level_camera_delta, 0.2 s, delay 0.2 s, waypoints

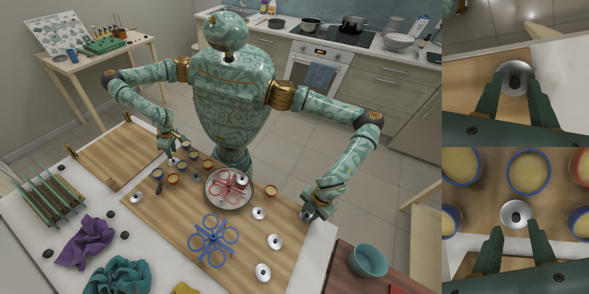R -224 693 597, 0 100 0, -26 0 -96, 31. L 341 737 325, -1 100 0, 53 0 -85, 32. Base. Camera 773, 0 74 68, 100 0 0

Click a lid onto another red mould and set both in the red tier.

R500500500 L500503501500500500500 B500500500
